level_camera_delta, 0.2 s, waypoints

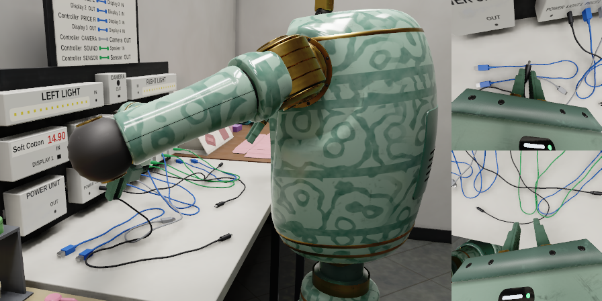R 80 267 1384, -52 85 -4, -9 -1 100, 28. L -258 319 973, -38 86 34, 66 0 75, 11. Base. Camera 425, 0 22 98, 100 0 0

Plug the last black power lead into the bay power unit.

R500500500 L477507499500480501489 B500500500
